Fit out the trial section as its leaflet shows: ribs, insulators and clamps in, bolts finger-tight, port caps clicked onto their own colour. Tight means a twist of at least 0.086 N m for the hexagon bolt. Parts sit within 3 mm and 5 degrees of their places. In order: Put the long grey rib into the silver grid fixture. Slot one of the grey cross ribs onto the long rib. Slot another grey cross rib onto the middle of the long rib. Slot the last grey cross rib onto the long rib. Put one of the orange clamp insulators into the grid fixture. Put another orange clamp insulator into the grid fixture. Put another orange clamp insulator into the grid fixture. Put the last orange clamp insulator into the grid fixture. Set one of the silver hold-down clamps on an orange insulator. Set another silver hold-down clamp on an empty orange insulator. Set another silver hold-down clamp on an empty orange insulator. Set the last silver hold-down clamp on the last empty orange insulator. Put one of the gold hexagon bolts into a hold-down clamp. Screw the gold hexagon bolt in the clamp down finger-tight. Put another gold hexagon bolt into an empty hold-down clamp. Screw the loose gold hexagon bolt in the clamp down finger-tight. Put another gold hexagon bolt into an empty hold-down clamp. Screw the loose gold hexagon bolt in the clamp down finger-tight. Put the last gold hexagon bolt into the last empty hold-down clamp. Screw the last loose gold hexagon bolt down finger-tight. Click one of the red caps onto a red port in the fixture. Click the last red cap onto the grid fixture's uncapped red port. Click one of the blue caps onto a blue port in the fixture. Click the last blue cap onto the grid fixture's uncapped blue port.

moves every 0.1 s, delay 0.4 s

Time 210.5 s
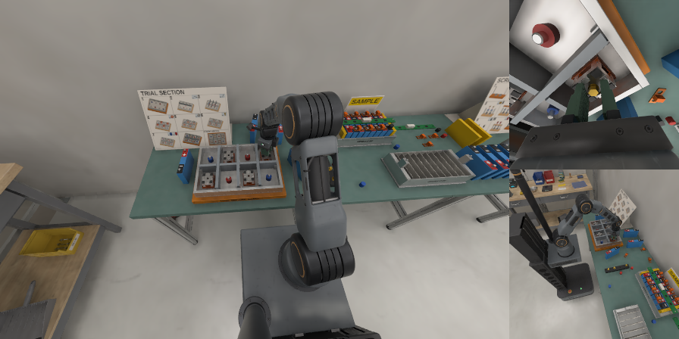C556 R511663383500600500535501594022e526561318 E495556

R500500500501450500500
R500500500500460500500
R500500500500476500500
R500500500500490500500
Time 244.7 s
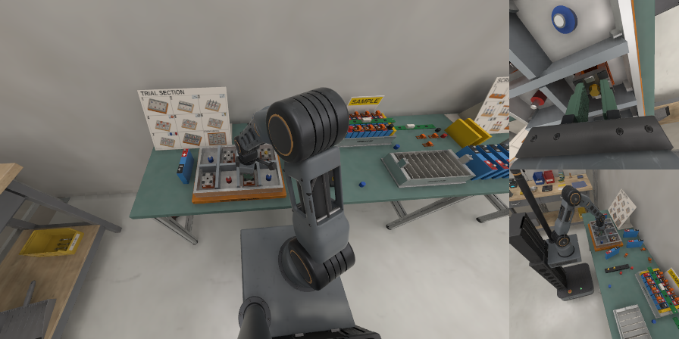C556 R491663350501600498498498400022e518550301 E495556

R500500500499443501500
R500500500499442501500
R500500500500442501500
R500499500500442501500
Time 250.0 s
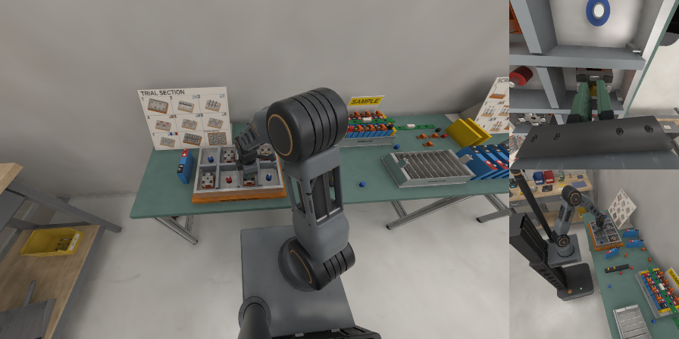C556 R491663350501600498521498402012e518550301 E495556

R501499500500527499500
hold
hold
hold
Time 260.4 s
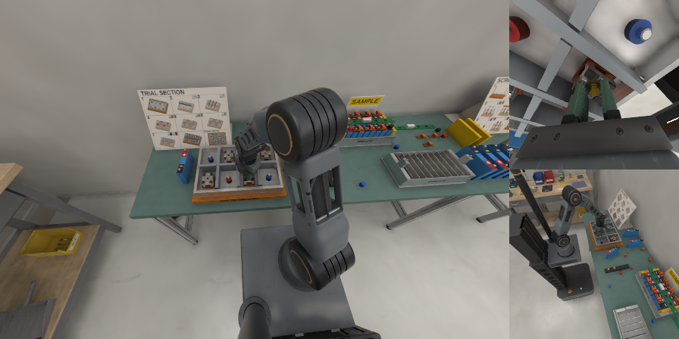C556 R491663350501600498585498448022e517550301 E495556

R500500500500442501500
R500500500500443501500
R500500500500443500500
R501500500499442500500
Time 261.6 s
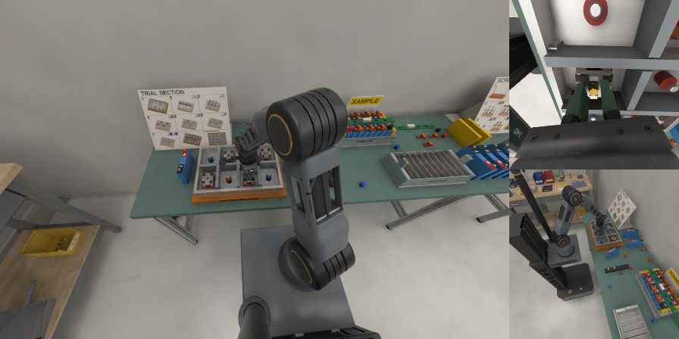C556 R491663350501600498462502592022e517550301 E495556

R500500500500486500500
hold
hold
R500500500500501500478
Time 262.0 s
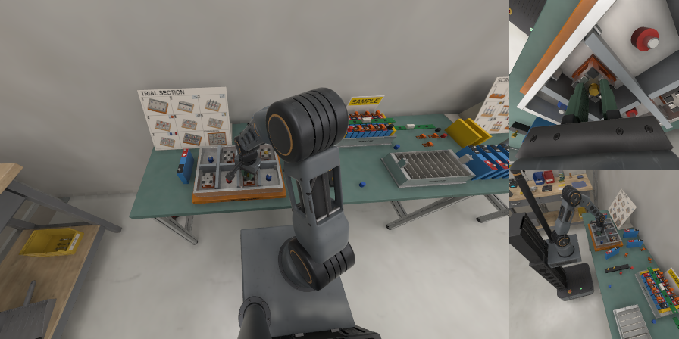C556 R491663350501600498409502542022e517550301 E495556

hold
hold
hold
hold
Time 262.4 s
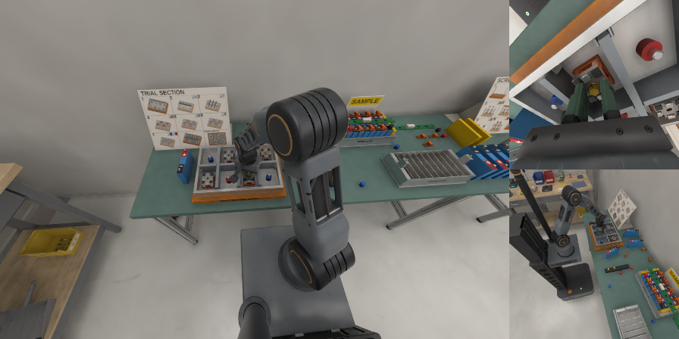C556 R491663350501600498405502530022e517550301 E495556

hold
hold
hold
R500500500500509500500
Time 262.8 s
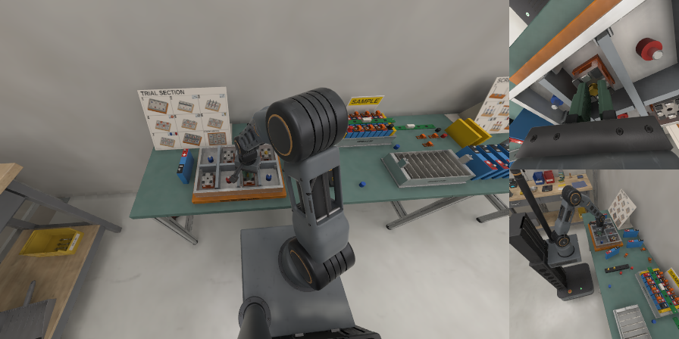C556 R491663350501600498405502531013e517550301 E495556

R500500500500526500500
R500500500500541500500
R500500500500551499500
R500500500500556499500
R500500500501558499500
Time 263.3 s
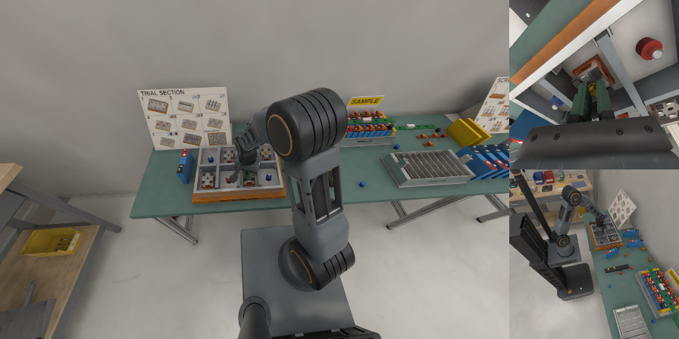C556 R491663350501600498406502535012e517550301 E495556

R500500500501557499500
R500499500501557499500
R500499500500558499500
R500499501500558499500
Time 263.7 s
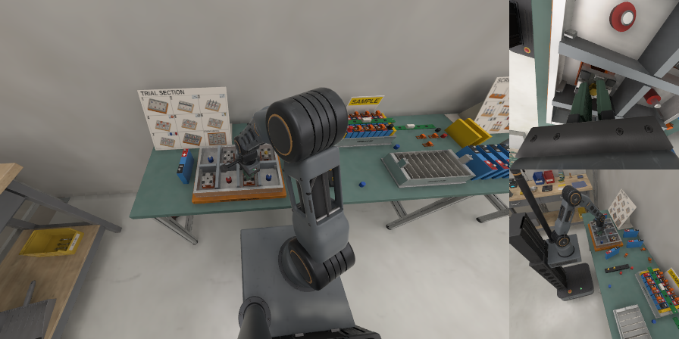C556 R491663350501600498451502587012e517550301 E495556

R500499501501558499500
R500499501501557499500
R500499501501557499500
R500499501501558499500
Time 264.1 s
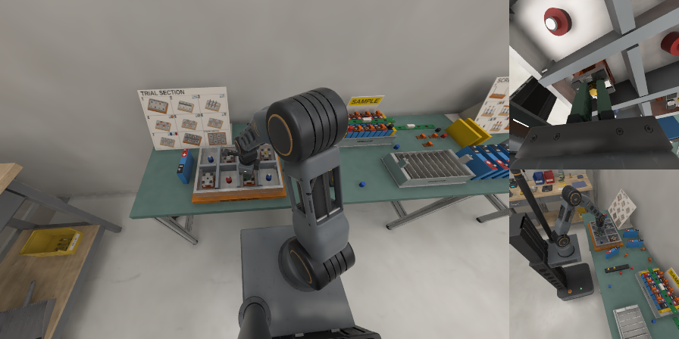C556 R491663350501600498531502595012e517550301 E495556

R500499501501557499500
R500499501501558499500
R501499501501557499500
R501499501501557499500
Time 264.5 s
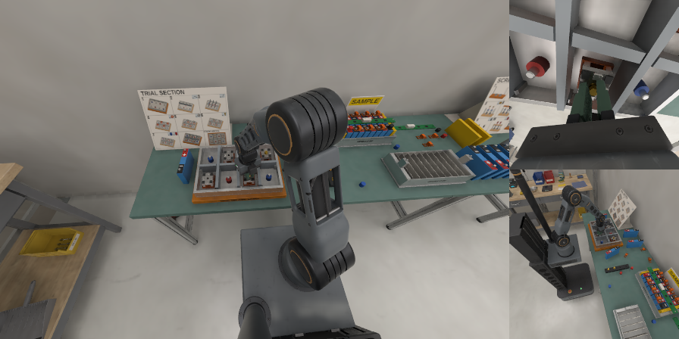C556 R491663350501600498591500541012e517550301 E495556

R501499501501558499500
R501499501501558499500
R501499501501558499500
R501499501501557499500
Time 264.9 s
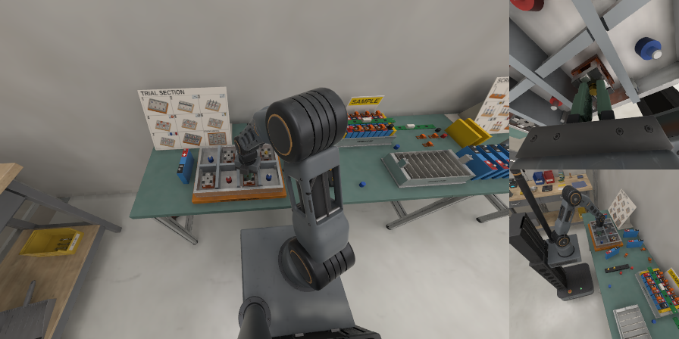C556 R491664350501600497591498459012e517550301 E495556

R501499501501558499500
R501499501501557499500
R501499500501554499500
R501499500501549499500
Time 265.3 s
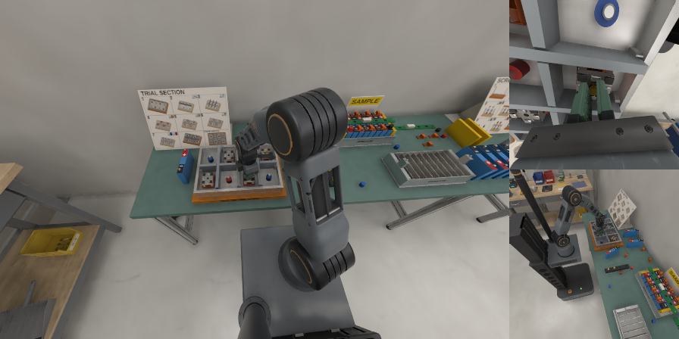C556 R491664350501600498531498405012e518550301 E495556

R501499500500536499500
R501499500500517499500
hold
hold
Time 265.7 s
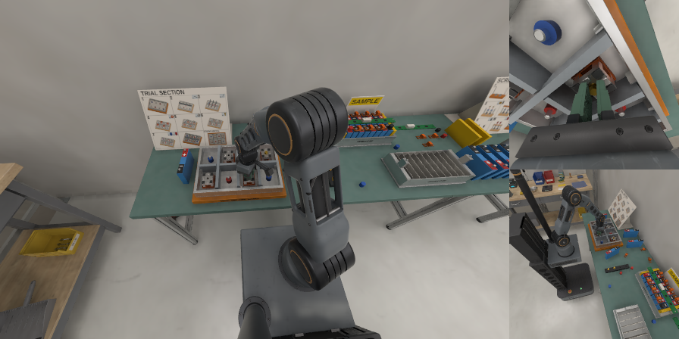C556 R491664350500600498452499412012e518550301 E495556

R501499500500500500510
hold
hold
hold
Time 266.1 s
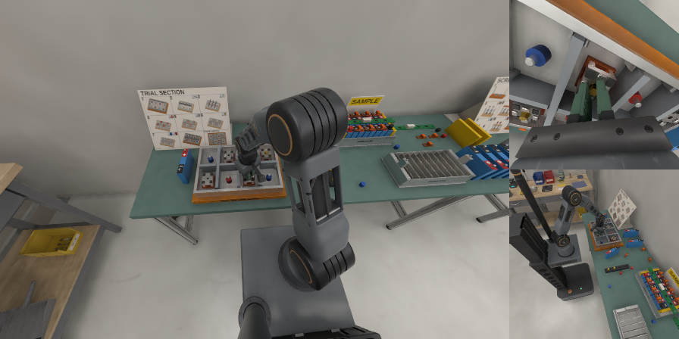C556 R491664350501600498426499432012e518550301 E495556

R500500500500498500500
R500500500500492500500
R500500500500484500500
R500501500500475500500
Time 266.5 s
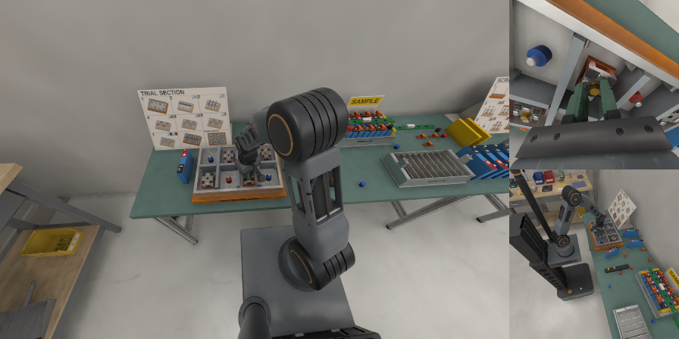C556 R491663350501600498426499433022e518550301 E495556

R500501500499468500500
R500500500499457500500
R500499500500448501500
R500500500500443501500
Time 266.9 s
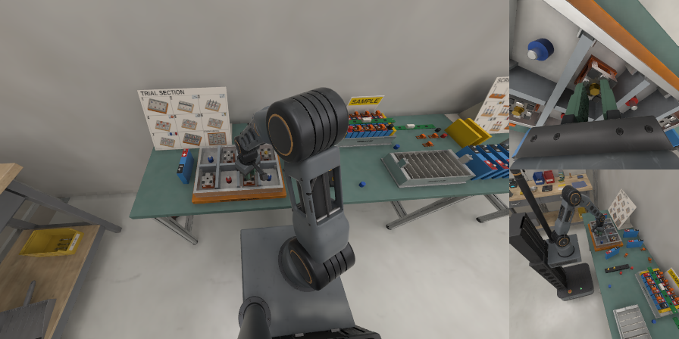C556 R491663350501600498438499422022e518550301 E495556

R500500500499443501500
R500500500499443501500
R500500500499442501500
R501500500500442501500
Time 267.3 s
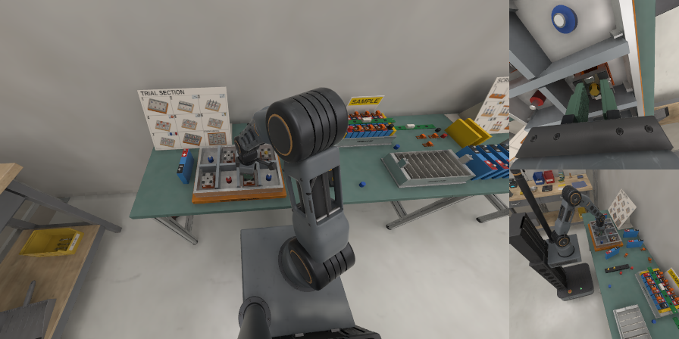C556 R491663350501600498499498400022e517550301 E495556

R500500500500443501500
R500500500500443501500
R500500500499443500500
R500500500499442500500
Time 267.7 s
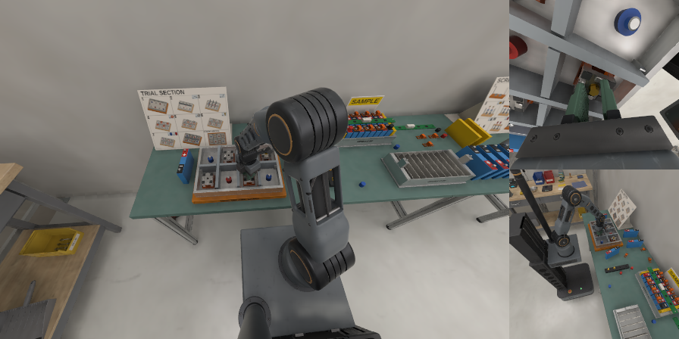C556 R491664350501600498573498432022e517550301 E495556

R500500500499442501500
R500500500500443501500
R500500500500443501500
R500500500500442501500
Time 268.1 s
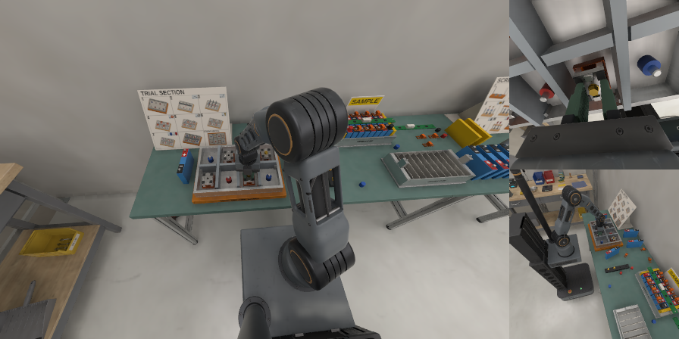C556 R491664350501600498600499509022e517550301 E495556

R500499500499442501500
R500499500499443500500
R500500500500443500500
R500501500500443501500
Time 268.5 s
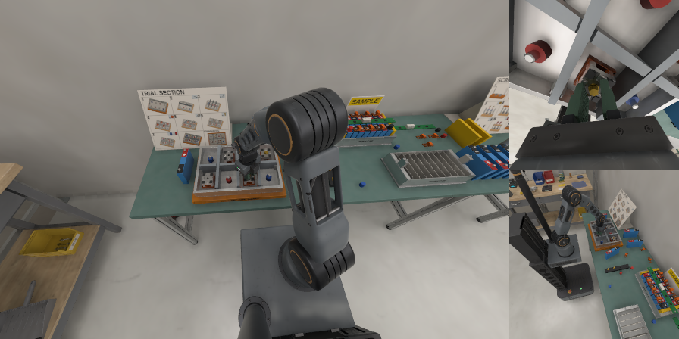C556 R491664350501600498561501580022e517550301 E495556

R501500500499442501500
R501500500499442501500
R500500500500444501500
R500500500500452501500
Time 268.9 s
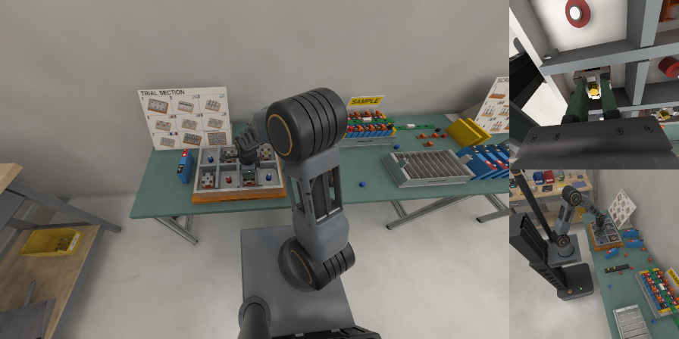C556 R491664350501600498482502598022e517550301 E495556

R500499500500462500500
R500500500500479500500
R500500500500493500500
hold
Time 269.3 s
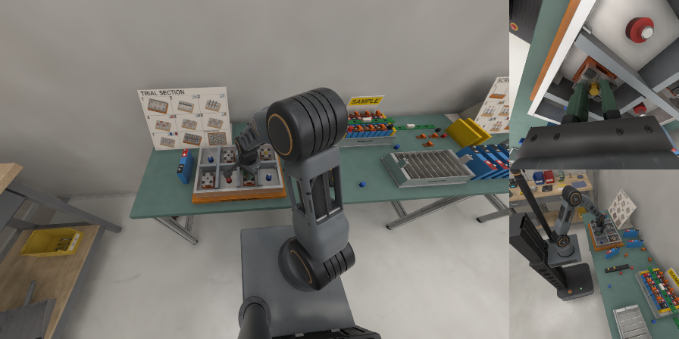C556 R491664350501600498416502554022e517550301 E495556

R500500500500500500478
hold
hold
hold
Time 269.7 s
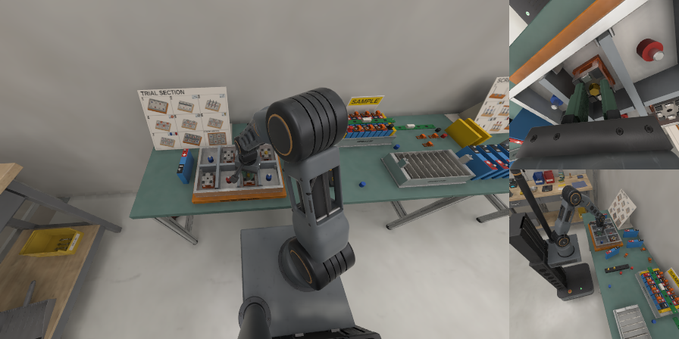C556 R491664350501600498405502530022e517550301 E495556

hold
hold
R500500500500504500500
R500500500500523500500
R500500500500543500500
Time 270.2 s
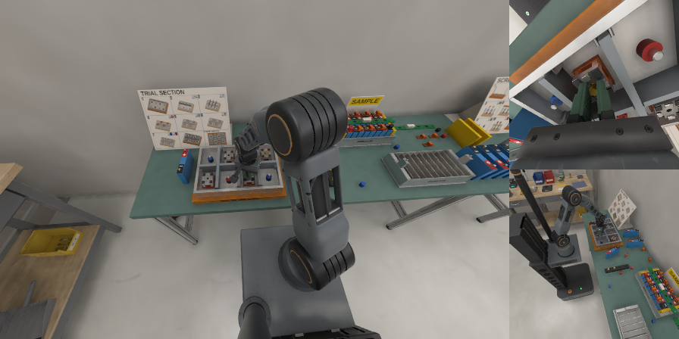C556 R491664350501600498405502530012e517550301 E495556

R500500500500554499500
R500500500501556499500
R500500500501557499500
R500500500500558499500
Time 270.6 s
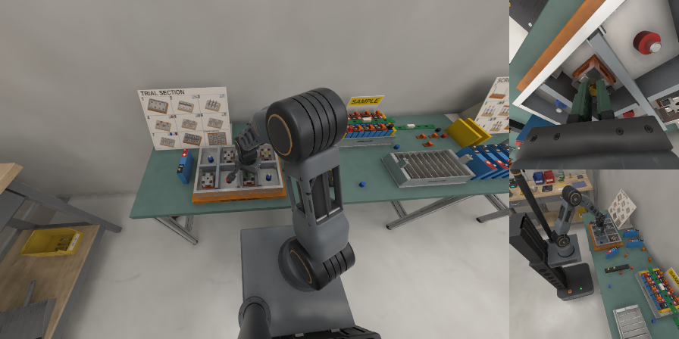C556 R491664350501600498414502550012e517550301 E495556

R500499500500558499500
R500499500501558499500
R500499501501558499500
R500499501501557499500
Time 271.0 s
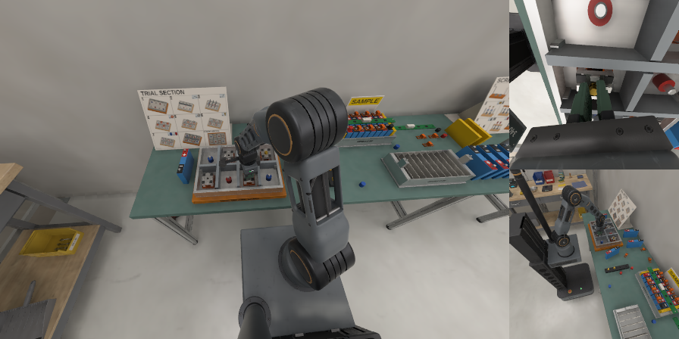C556 R491664350501600498477502597012e517550301 E495556

R500499501501557500500
R500499501501557500500
R500499501501557499500
R500499501501558499500
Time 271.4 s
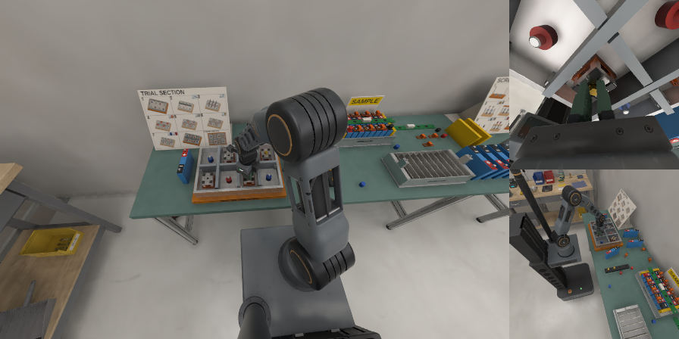C556 R491664350501600498558501582012e517550301 E495556

R500499501501558499500
R501499501501557499500
R501499501501557499500
R501499501501558499500
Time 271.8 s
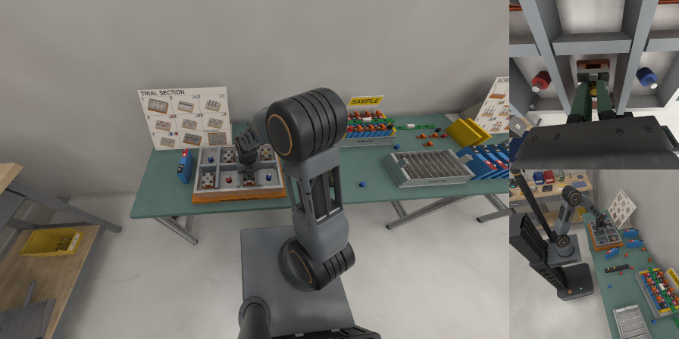C556 R491664350501600498599499513012e517550301 E495556

R501499501501558499500
R501499501501557499500
R501499501501557499500
R501499501501555499500
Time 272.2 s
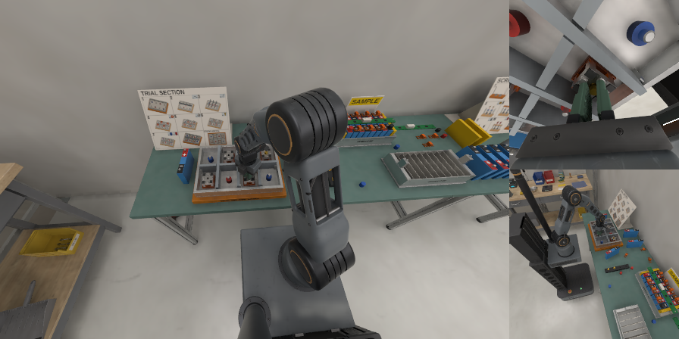C556 R491664350501600498576498435012e518550301 E495556

R501499501501547499500
R501499500501536499500
R501499500500527500500
R501499500500520500500
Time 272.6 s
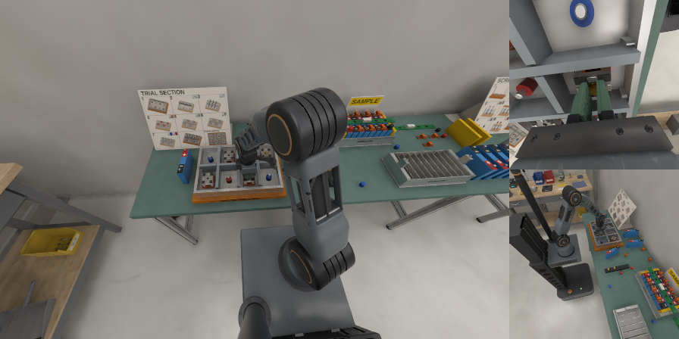C556 R491664350501600498503498400012e517550301 E495556

R501499500500511500500
hold
hold
R501499500500501499512
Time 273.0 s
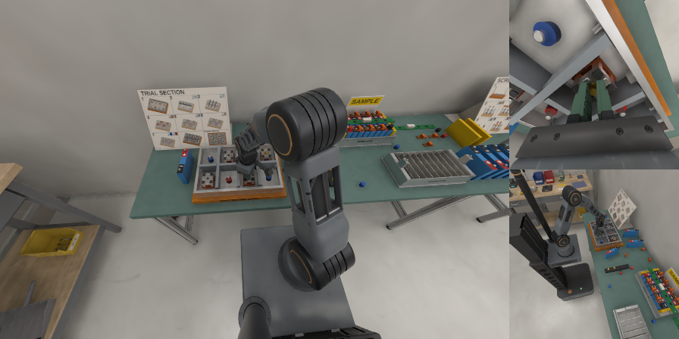C556 R491664350501600498456498410012e517550301 E495556

hold
hold
hold
hold
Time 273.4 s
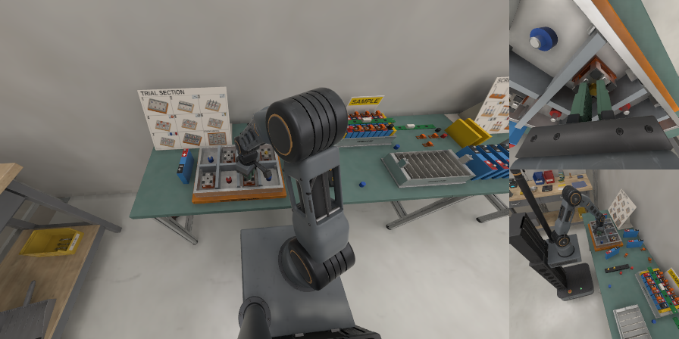C556 R491664350501600498450499413012e518550301 E495556

hold
R500498500
R501490500500499500500
R506481501500496501506
R521477503500488500500
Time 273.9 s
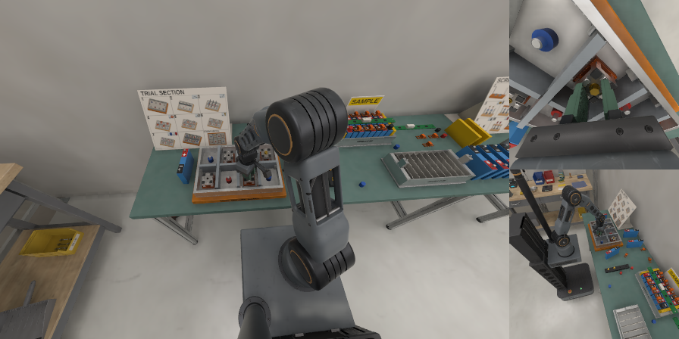C556 R491664350501600498450499414024e517550301 E495556

R536478506500479500500
R547484508500472500500
R552491509500468500500
R554496509500467499500
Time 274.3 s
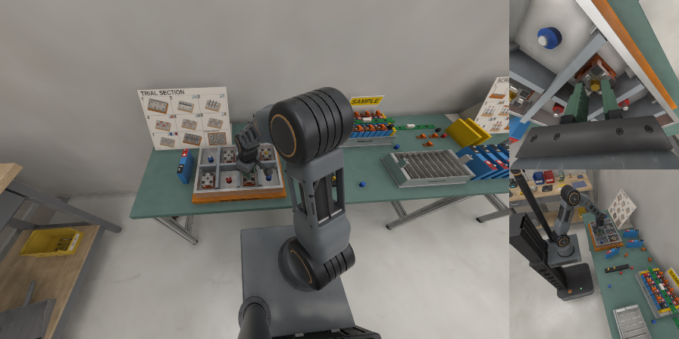C556 R492659350501600498452499412024e519548299 E495556

R555499509500466499500
R555500508500466500500
R555500508500466500500
R555500509500467499500
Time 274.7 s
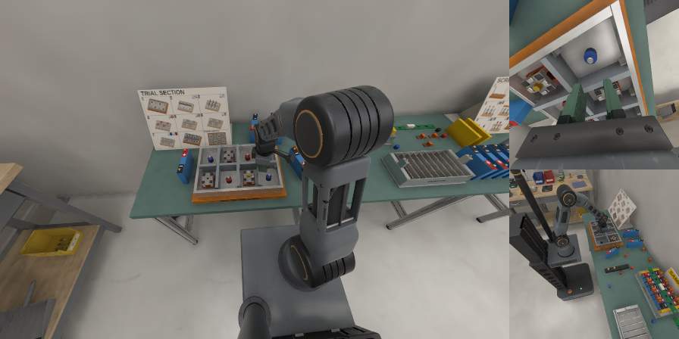C556 R509653353501600499487499401030e528545295 E495556

R555500509500467499500
R555501509500466499500
R555501509500466499500
R555500509500466499500
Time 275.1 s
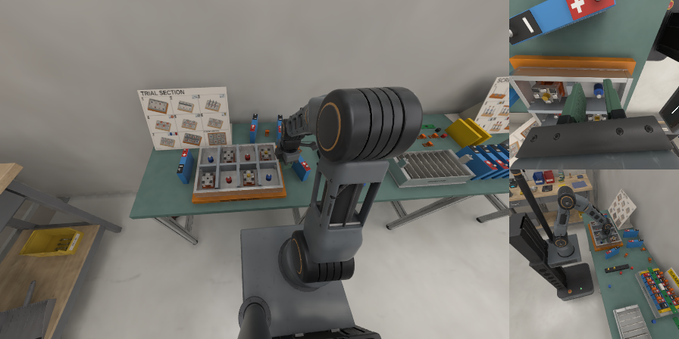C556 R532652357500600499535499406030e536544295 E495556

R555501509500466500500
R555504509500467500500
R554509509500468499500
R548518508500471499500
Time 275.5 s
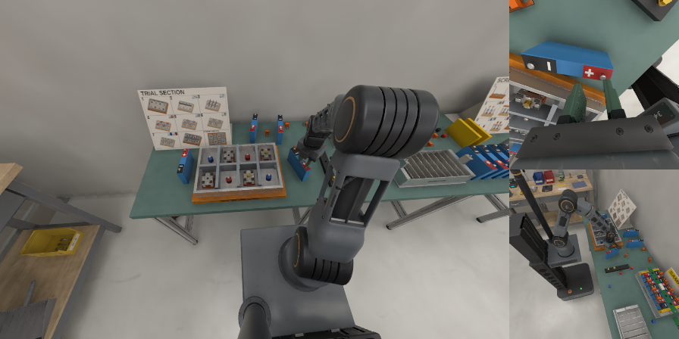C556 R555652361501600500575500433030e543546298 E495556

R540525507499475499500
R525527505500484499500
R512524503500492500500
R504514501
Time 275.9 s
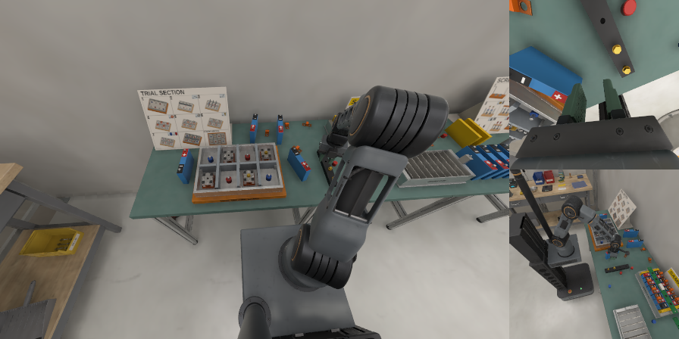C556 R577654365500600500597500475030e553550303 E495556

hold
hold
hold
R499507500500497499500
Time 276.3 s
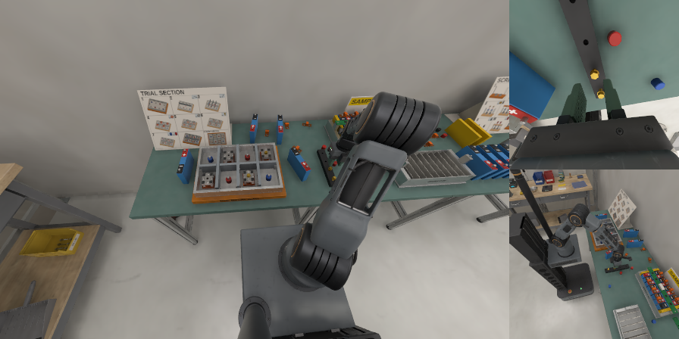C556 R589664367500600500600500501030e561557310 E495556

R498513499500494499500
R498517499500495500500
R499516500
R500514500
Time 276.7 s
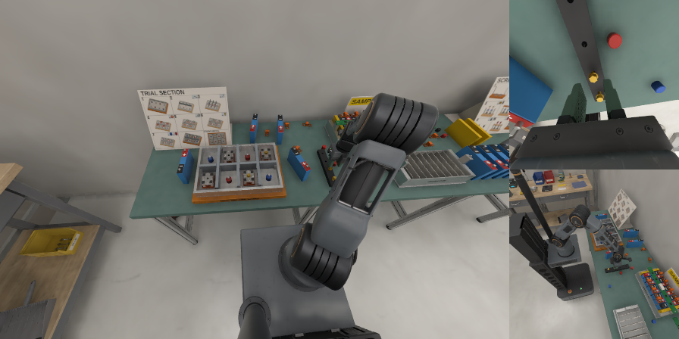C556 R589665367500600500600500501030e561558311 E495556

R500511501
R500506500
hold
R500500500
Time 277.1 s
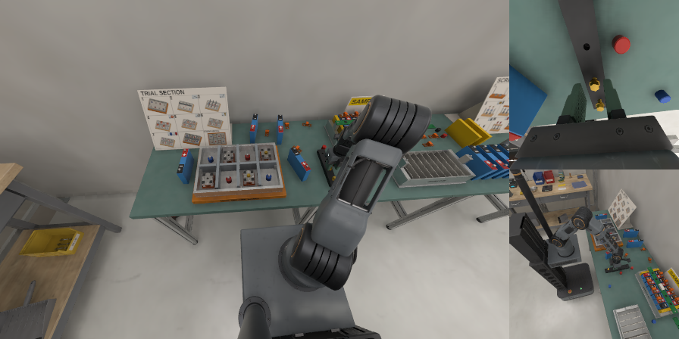C556 R589672367500600500600500507030e562560313 E495556

R500500500500500500470
hold
hold
hold
hold
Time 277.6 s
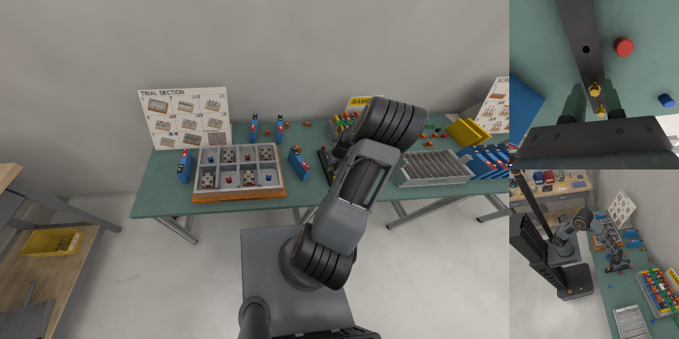C556 R589674367500600500600500507030e563562315 E495556

hold
hold
hold
hold
hold
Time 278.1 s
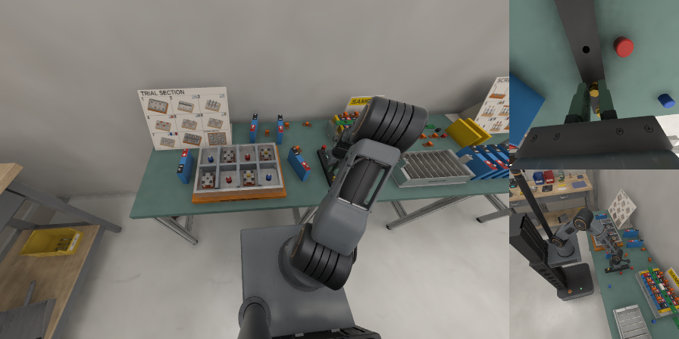C556 R589674367500600500600500507013e563562315 E495556

R500490500
R500478500
R499464500500499500500
R497455500500498500500
R488452501500493500500
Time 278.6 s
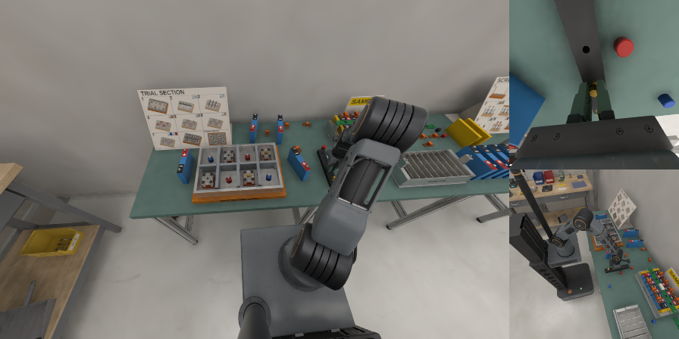C556 R589674367500600500600500507012e563562315 E495556

R476455503500488500500
R463466504500481500500
R454478505499475500500
R449488506499471500500
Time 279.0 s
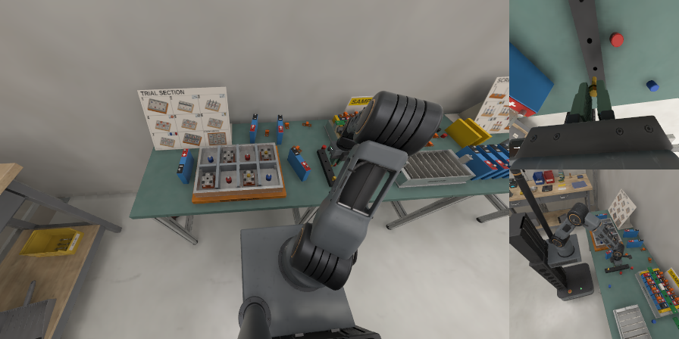C556 R588658367500600500600500509012e559556309 E495556

R447494507500471501500
R445498507500470501500
R445500506500470500500
R446501506499470500500
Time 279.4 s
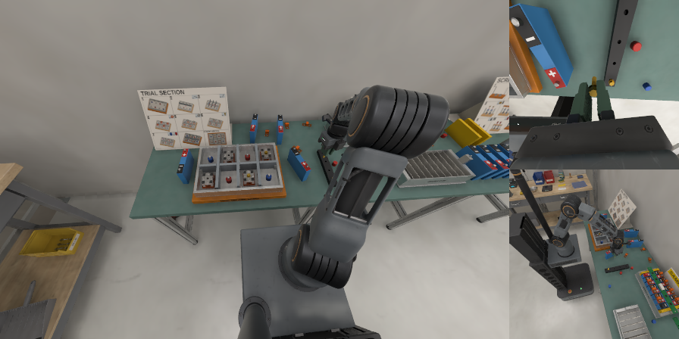C556 R571645368501600500592499538012e550548301 E495556

R446501506499471501500
R446501507500471501500
R446500507500470501500
R445500506500470500500
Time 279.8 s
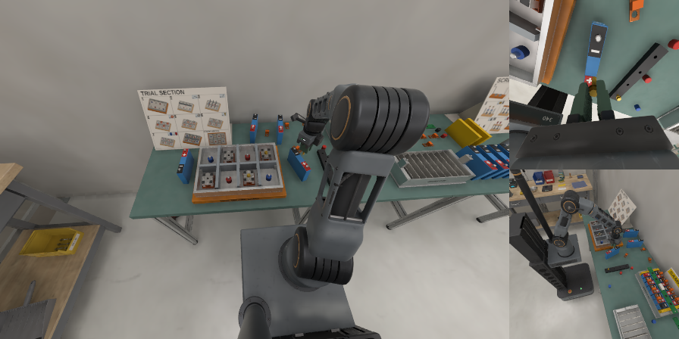C556 R549644371501600500567499574012e542547300 E495556

R445500507500470500500
R445501507500470500500
R446500507500471501500
R446500506500471501500
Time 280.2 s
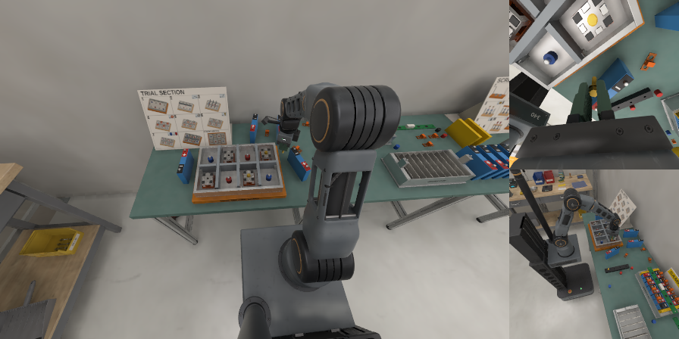C556 R526644373500600499530500595012e534548302 E495556

R446500506500471500500
R446502506500470500500
R446504507500470500500
R448507507500471501500
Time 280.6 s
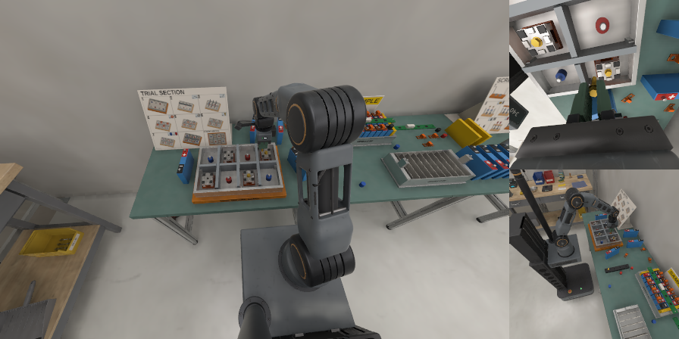C556 R503644375501600500487500599012e526550305 E495556

R451512506500474501500
R462517504500479500500
R474519503500486500500
R486518502500493501500
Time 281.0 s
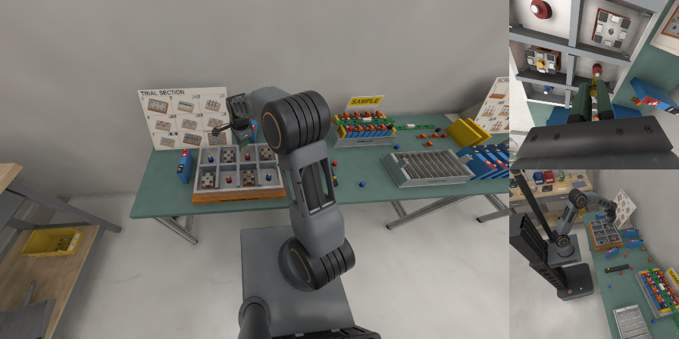C556 R480645378501600500447501584012e516556310 E495556

R494516502500497501500
R499510501
R500503500
R501500499500500500500
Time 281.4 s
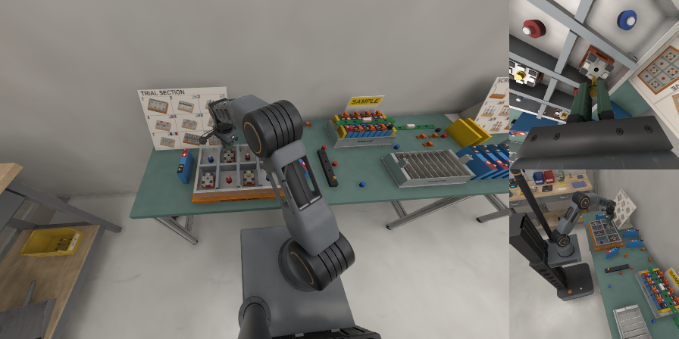C556 R466652379501600499426501567012e507564315 E495556

R500499500
hold
R501500500
R502502500499500499500
